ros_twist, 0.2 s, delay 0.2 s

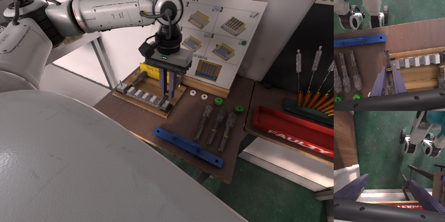R 330 -345 224, 0 0 -100, 0 100 0, 128. L 416 265 97, -2 -2 -100, -17 98 -1, 18. Base. Head 38 52. Camera 130 47 453, 49 38 -78, 62 -79 0

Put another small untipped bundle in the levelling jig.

right_twist: {linear: {x: 0.000, y: 0.000, z: 0.000}, angular: {x: 0.00, y: 0.00, z: 0.00}}
right_gripper: {position: 0.128}
left_twist: {linear: {x: -0.023, y: 0.237, z: 0.001}, angular: {x: 0.03, y: 0.03, z: -0.04}}
left_gripper: {position: 0.000}
cmd_vel: {linear: {x: 0.000, y: 0.000}, angular: {z: 0.00}}
head: {pan: 0.00, tilt: 0.00}
